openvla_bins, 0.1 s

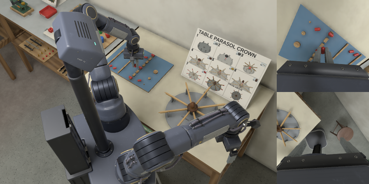R 324 206 1108, 8 60 80, 20 78 -60, 110. L -18 -160 1719, 8 60 80, -99 -6 14, 11. Base. Camera 1364, -8 -60 -80

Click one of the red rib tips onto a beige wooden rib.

128 128 128 128 128 128 255 135 145 115 131 144 150 0 128 128 128
